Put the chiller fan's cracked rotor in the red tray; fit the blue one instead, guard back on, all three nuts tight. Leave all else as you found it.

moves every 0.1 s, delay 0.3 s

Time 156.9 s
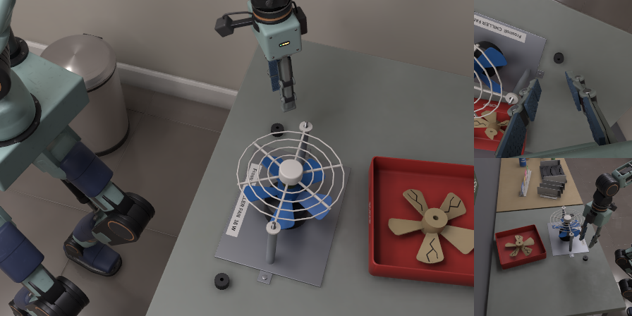C555 R523724447512599496468507594046e429629456

R499518500502495503500
R499508500
hold
hold
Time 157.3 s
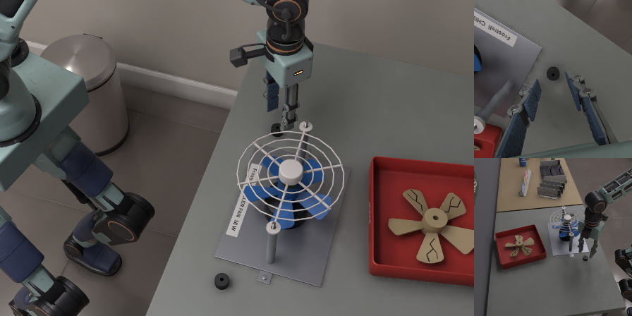C555 R523740448500600500452500588046e441636455

hold
R500503500500500500494
R500508500
R501514500
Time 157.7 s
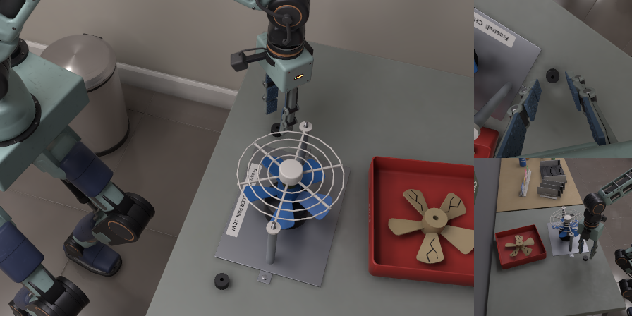C555 R523741448499600501451499587046e442637455

R501516500
R500514500
R500510500
hold
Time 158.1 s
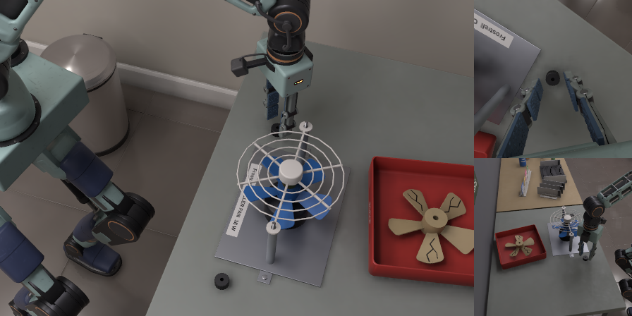C555 R523746448499600501451499587040e444638455

R500501500
R500500500500500500475
hold
hold
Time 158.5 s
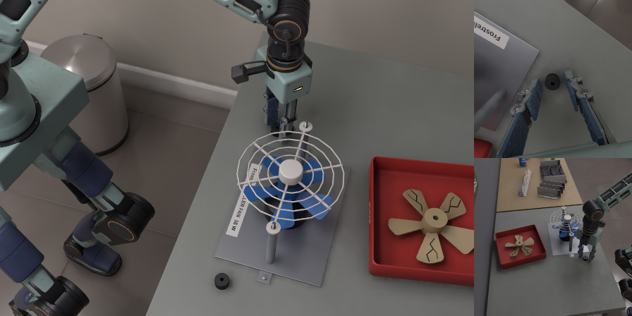C555 R523749448499600501451499587040e445640455

hold
hold
hold
hold
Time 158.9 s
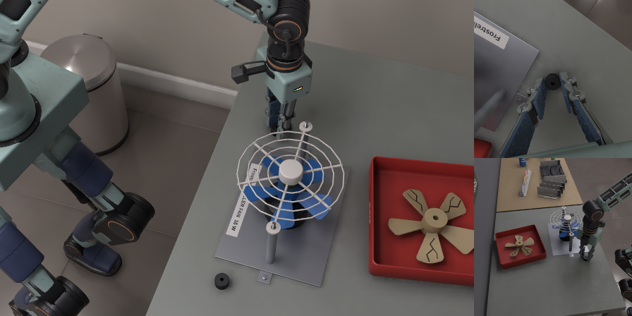C555 R523749448499600501451499587024e445640455

hold
R500493499500498500500
R500483499500495500500
R500470500500487500500
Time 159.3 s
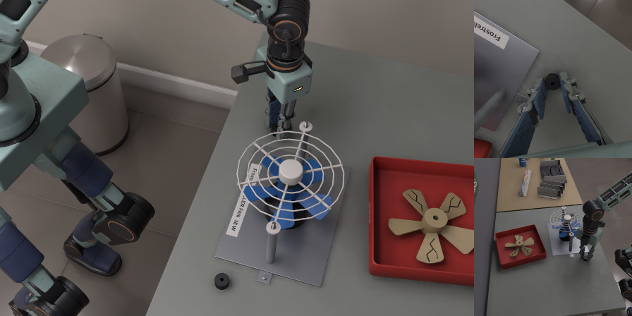C555 R523749448499600501451499587024e445640455

R500459499500477500500
R502451496500470500500
R505450490500466500500e492494493
R510456480500465500500
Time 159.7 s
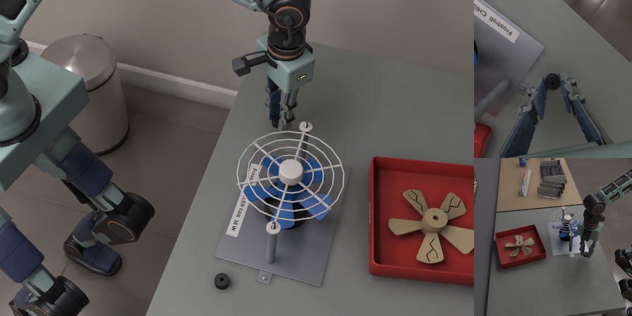C555 R523742448499600501443499582024e443638454

R514463472500465500500
R517473465500467501500
R517483464500470500500
R513495474500477500500
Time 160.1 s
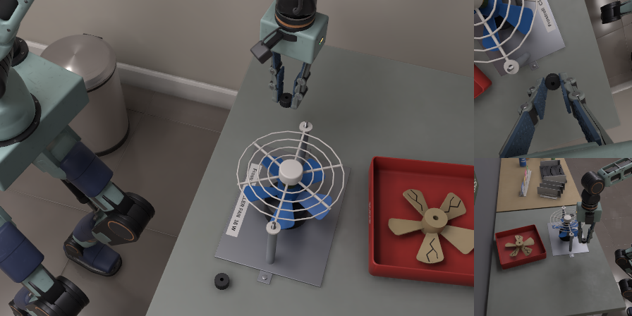C555 R526719442500600501408500539024e439635450

R508501485499484500500
R504503494499492500500
hold
hold
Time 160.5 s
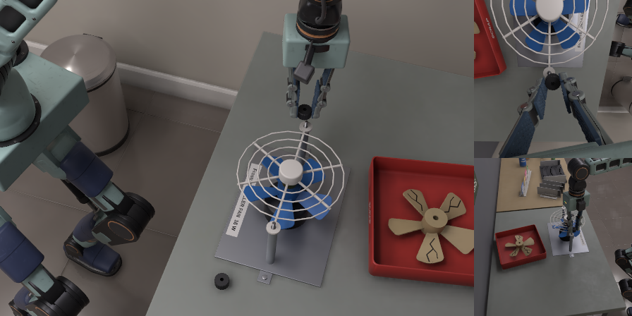C555 R532713429499600501400499499024e446640442

hold
R500502500500476500500
R500504500500451500500
R500505500500443499500
R500504500501444500500
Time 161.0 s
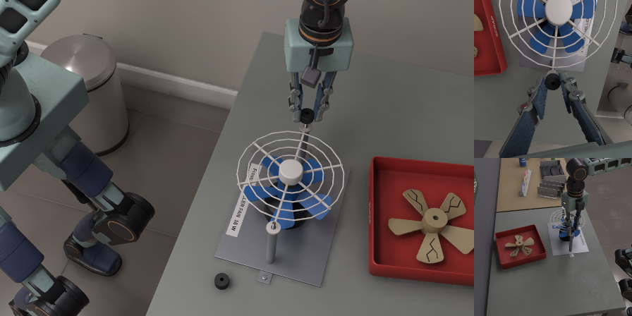C555 R533713428499600500400499495024e447641441

R500504500500443500500
R501505500500447500500
R500504500500467500500
R500505500500489500500
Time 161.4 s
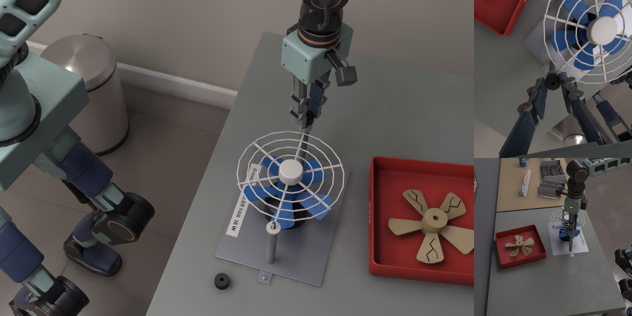C555 R533715428499600501434500425024e446641437

R500505500
R500504500500504500500
R500502500500524499500
R501501500500546500500
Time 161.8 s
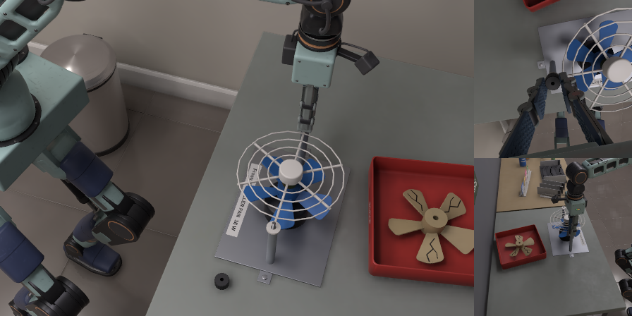C555 R533717428499600500479500402024e446641435

R501501500500556500500
R501501499500559500500
R500501499500559500500
R500501499500558500500e501499512
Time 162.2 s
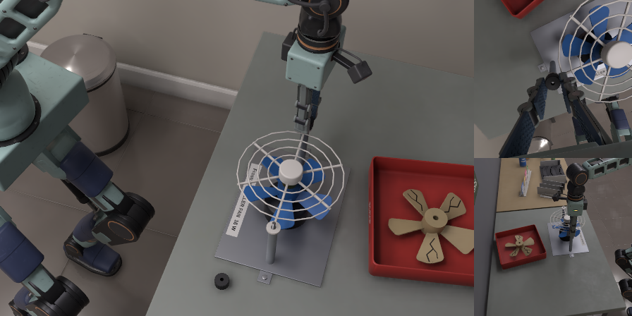C555 R533718428500600500456500410024e446641436

R500501499500558500500
R500501499500557500500
R500501499500559500500
R499501499500558500500
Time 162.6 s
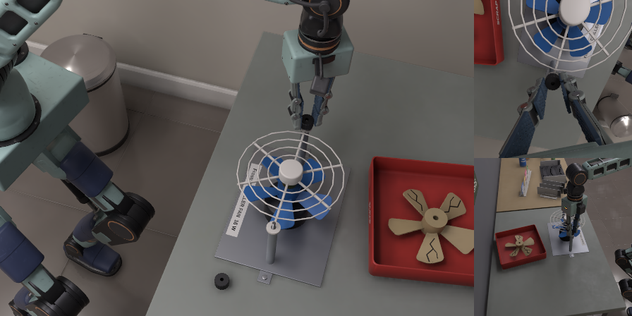C555 R533718428499600501403499477024e447641440

R499501499500557500500
R499501499499558500500
R499501499499557501500e503503513
R499501499500558501500
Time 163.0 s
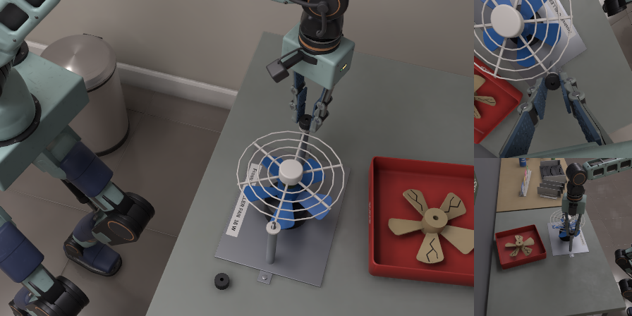C555 R534718428500600501427499569024e447641444

R498501500500557501500
R498501500500557501500
R499501500500557501500
R499500501500558501500
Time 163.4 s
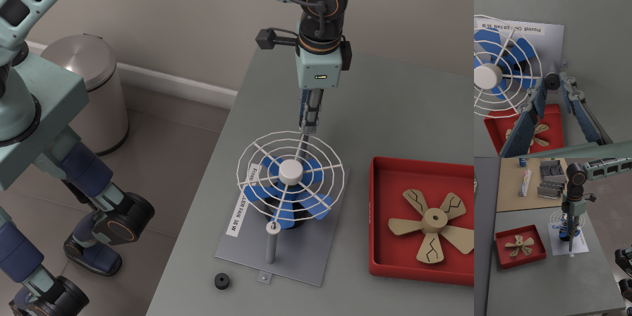C555 R534718428500600501507499600024e449642449

R499500501500558500500e504505513
R499500501500558500500
R499500501500558501500
R499500501500558500500
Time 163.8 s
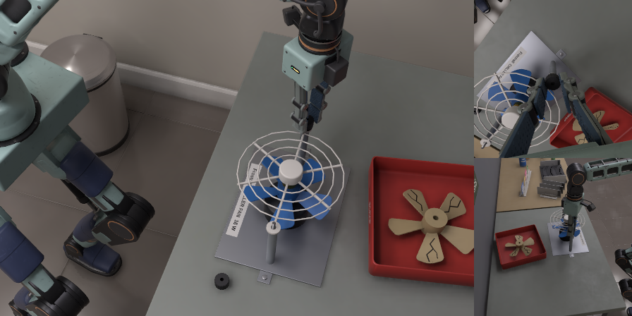C555 R534718428500600501581500559024e450643453

R500500501500558500500
R500500501500558501500
R500500501500558500500
R501500501500558500500e506508512
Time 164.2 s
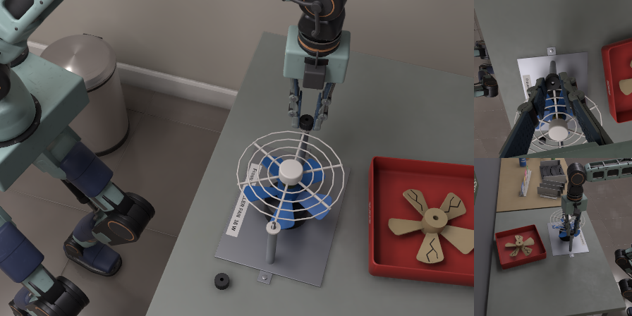C555 R533718428500600501599500486024e451645458

R501500501500558501500
R501500500500554500500
R501500500500533500500
hold
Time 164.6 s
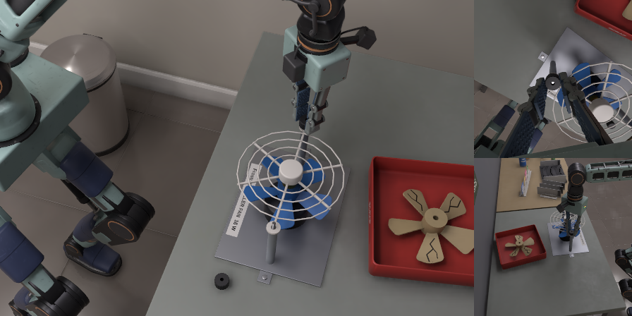C555 R533718428500600501552501415024e453648462

hold
R501500500500500500500
hold
hold
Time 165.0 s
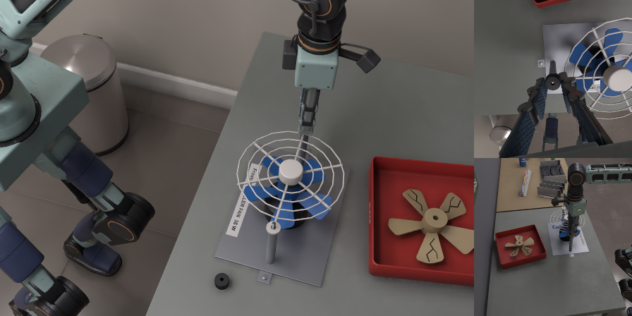C555 R533718428499600501492501400024e454650465

R501499500500499500511
R501498500500495500500
R501498500500475500500
R500500499500453500500
R500500499501443500500
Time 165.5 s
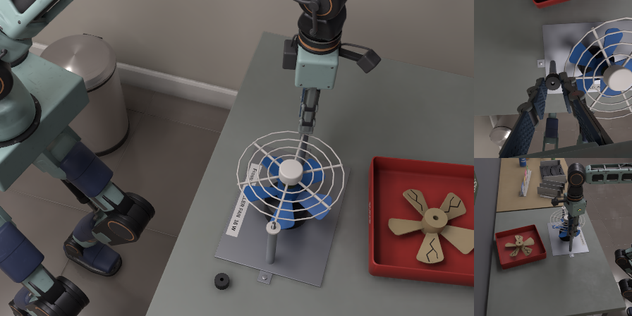C555 R533718428499600500492500400027e454650465

R499500500501441500500
R500500500500441499500e495493493
R500500500500442499500
R500500500500441500500
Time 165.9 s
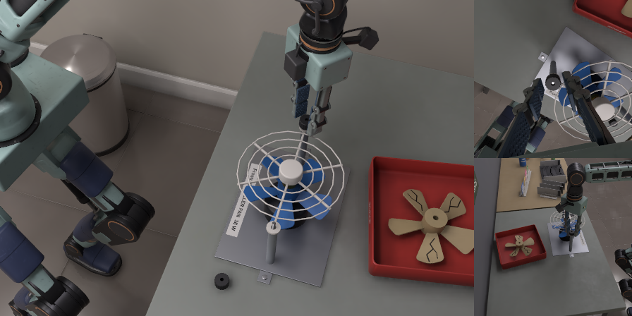C555 R534718428499600501549501413035e453648461

R500500500500441500500
R500500500500442500500
R499499500500440500500
R500500500500441500500e498497492
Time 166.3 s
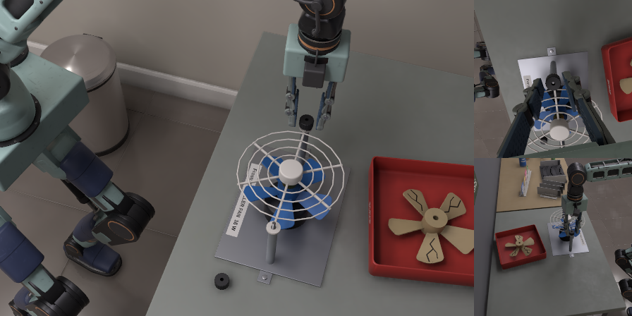C555 R533718428499600500600501495035e451645457

R500500500500441500500
R500500500500442500500
R500500500500441500500
R500500500500441500500
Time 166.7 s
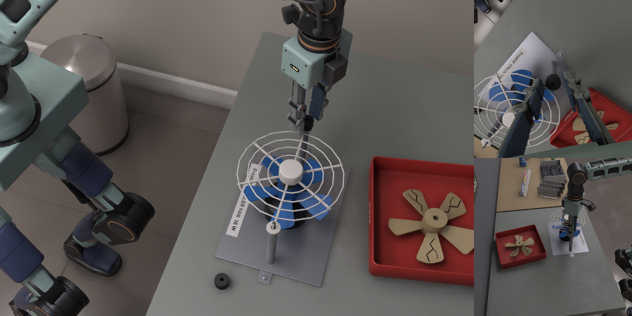C555 R533718428500600500566500575035e449643453

R500500500500441501500
R500500500500441500500
R500500500500442500500e498499493
R499499500500441500500
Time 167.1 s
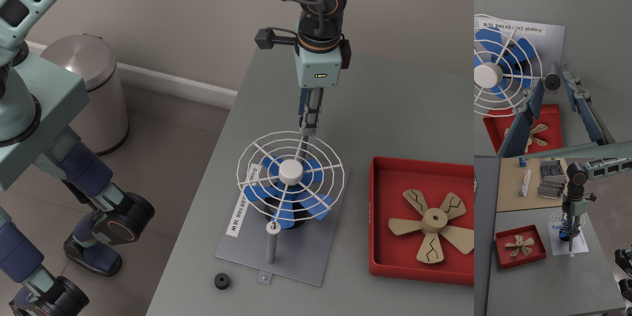C555 R533718428500600500482500598035e448642448

R500500500500440500500
R500500499500441500500
R500500500500441500500
R500500501500441500500
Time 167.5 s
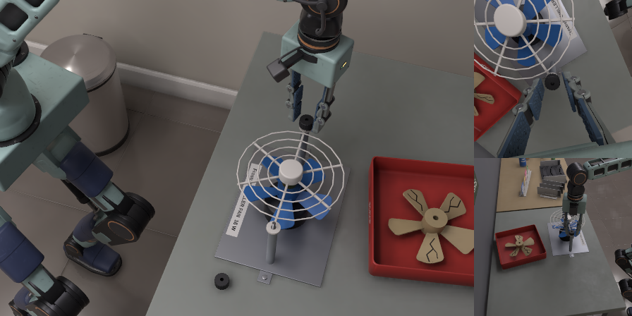C555 R533717428500600500412499548035e447641444

R500500500500441500500
R500501500500441500500e500500493
R500501500500444500500
R500501500500460500500
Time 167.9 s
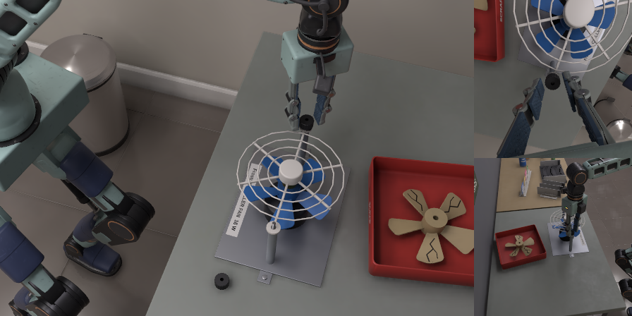C555 R533717428500600500408500461035e446641439

R500500499500475500500
R500500500500483500500
R500500501500484500500
R500501500500484500500
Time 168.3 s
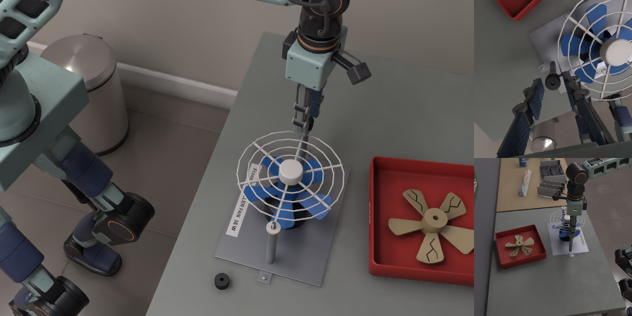C555 R533718428499600500455500411035e446641436

R500502500500484501500e500503485
R500501500500484501480e499507470
R500499499500489499500e498506473
hold
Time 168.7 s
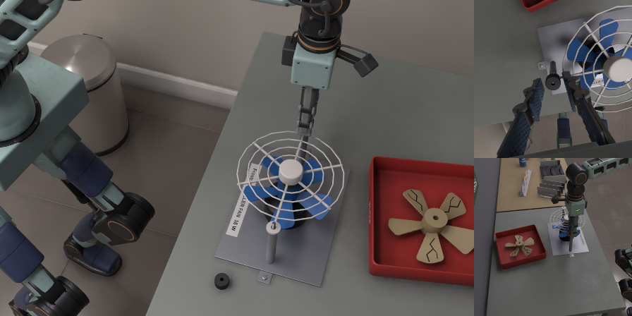C555 R533718428499600500479500402035e446641435

hold
hold
hold
R500499500500501500500
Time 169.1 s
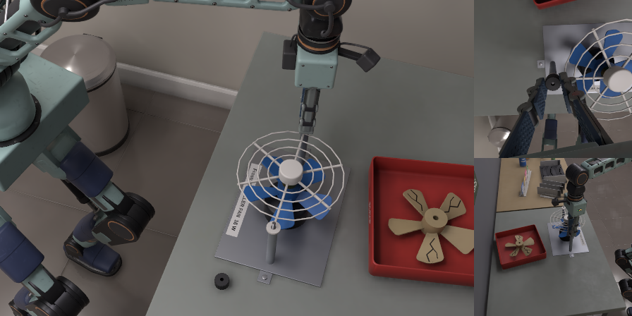C555 R533718428499600500492500400024e445643426

R500499500500518500500
R500499500500541500500
R500499500500554500500
R500499500500557500500
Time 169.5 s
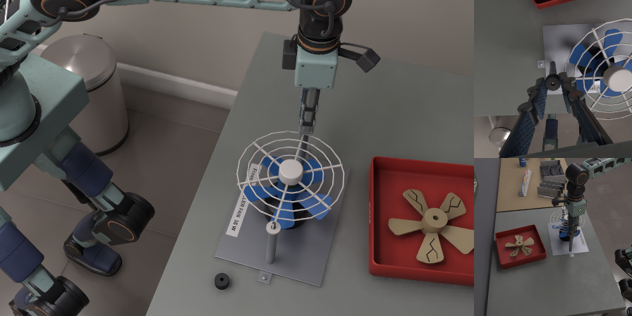C555 R533718428499600500488500401024e445643426

R500499500500557500500
R500499500500558500500
R500499500500558500500
R500499500500558500500
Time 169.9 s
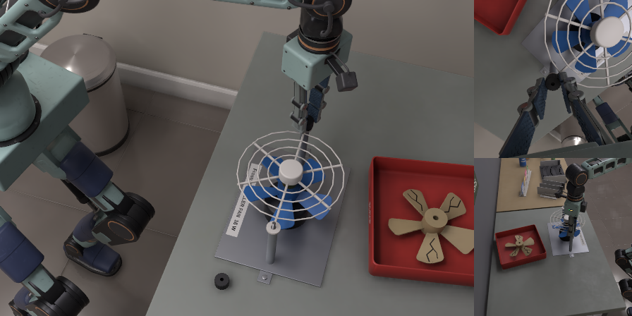C555 R533718428499600500427500432024e445642429

R500499500500557500500
R500499500500558500500
R500499500500557500500
R500499500500558500500
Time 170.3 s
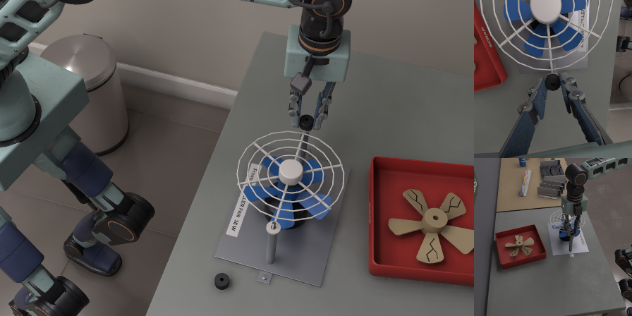C555 R533718428499600501403499524024e446642434

R499499500499558500500
R499499500499557500500
R499499500500558500500
R500499500500558500500
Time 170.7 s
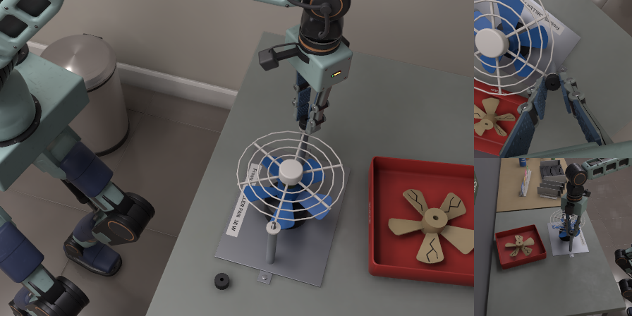C555 R533718428499600501456499590024e446641438

R500499500499558500500
R500499500500558500500
R500500500500557500500
R500500501500558500500
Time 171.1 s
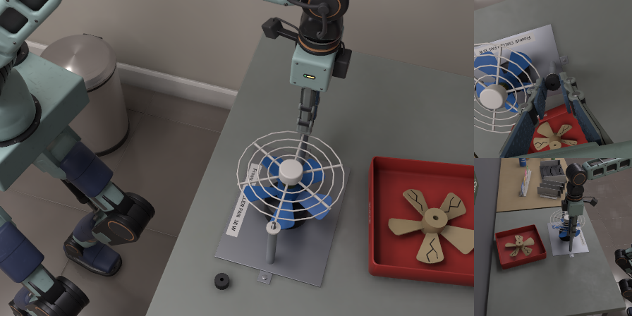C555 R533718428499600501541499591024e447641442

R500500501500559500500
R500500501500558500500
R500500501500558500500
R500500501500558500500
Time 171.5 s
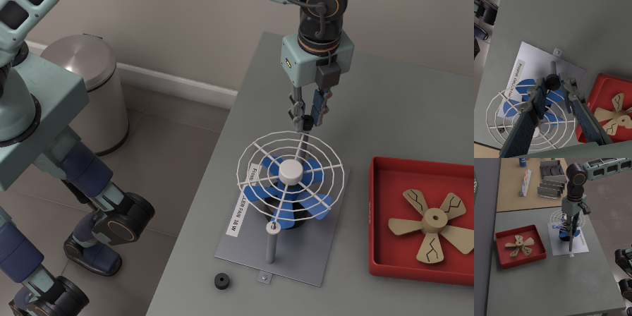C555 R533718428500600501596500527024e448641446

R500500501500558500500
R500500501500558501500e505505513
R500500500500558501500
R501500500500558500500
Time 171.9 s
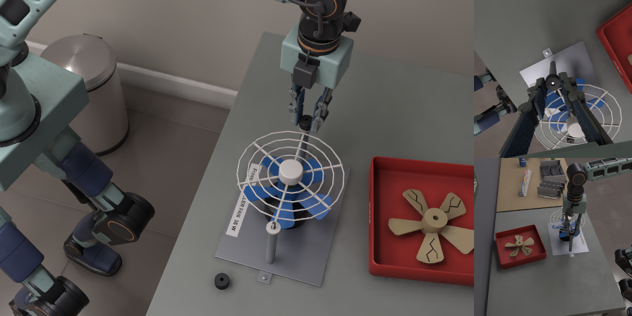C555 R533718428500600501582501443024e449642450

R501500500500541500500
R501500500500518500500
hold
hold
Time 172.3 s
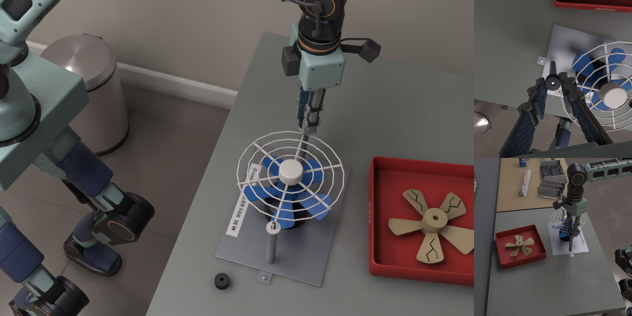C555 R533718428500600501520501402024e450644455

R501499500500499500511
R501498500500495500500
R500499500500475500500
R499500500500453500500
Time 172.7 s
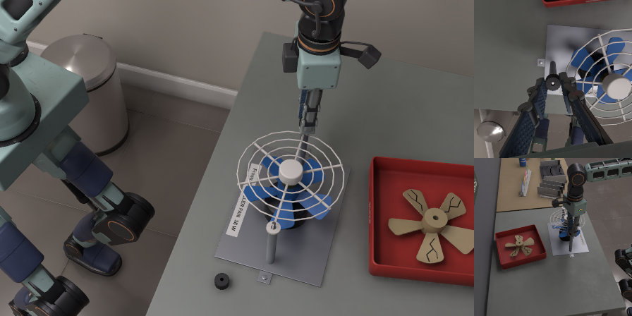C555 R533718428499600500504500400024e450644456

R499500499500443500500
R500500499500443500500
R500500500500441500500
R500500500500442500500
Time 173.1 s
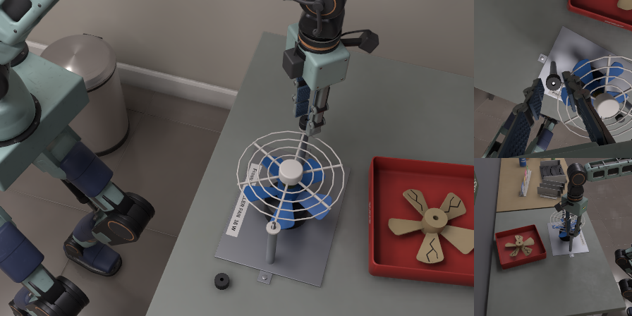C555 R533718428500600500550500413035e450643454

R500500500500441500500
R500500500500442500500
R500499500500442500500
R500499500500442501500
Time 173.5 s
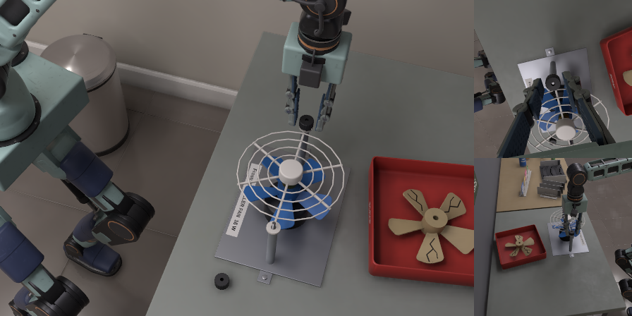C555 R533718428500600500596500473035e448642449

R500500500500442501500
R500501500500442500500
R500500500501442500500
R500500500500442500500
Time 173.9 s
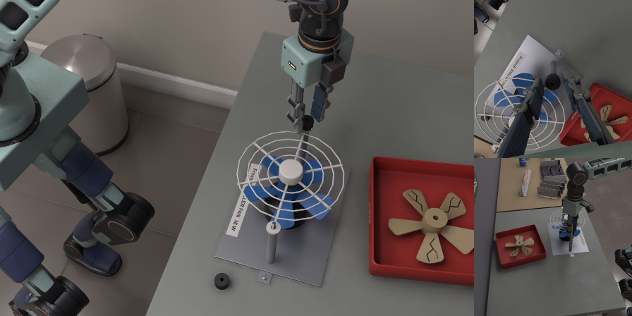C555 R533718428499600500575501566035e448641445

R500501500500441500500
R499499500500443500500
R500500500500443500500
R500500500500441500500
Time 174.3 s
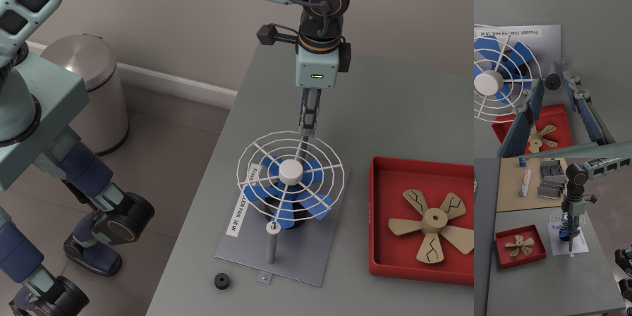C555 R533718428499600500495500600035e447641440

R500500500500443500500
R500500500500443500500
R500501500500442500500e500502494
R500500500500442500500
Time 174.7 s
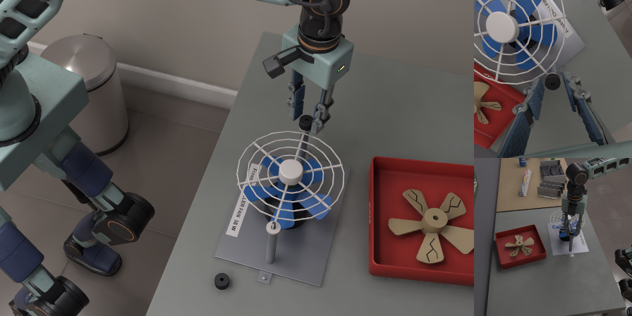C555 R533718428500600500420499560035e446641436

R500499500500442500500
R500500500500442500500
R500501500500442500500
R500501500500444500500
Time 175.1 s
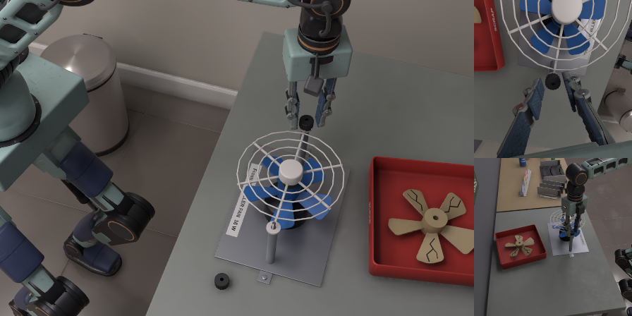C555 R533718428500600501403500476035e446642432

R500501500500456500500
R500500500500469500500
R500500500500475500500
R500500500500477500500
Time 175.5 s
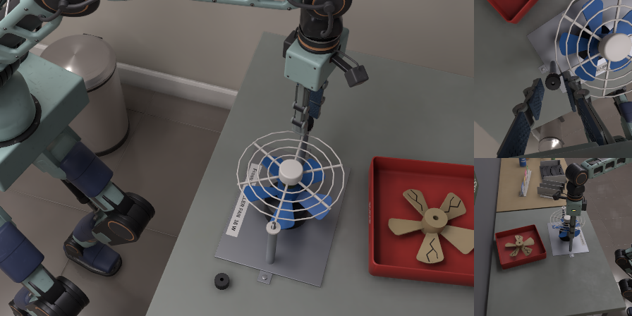C555 R533718428499600501453500412035e445643428

R500501500500479500480e500504487
R500500500500488500500
hold
hold
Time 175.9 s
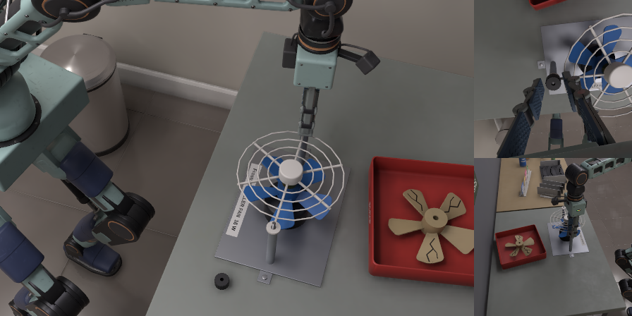C555 R533718428499600500490500401035e445644426

hold
hold
R500500500500505500500
R500500500500527500500
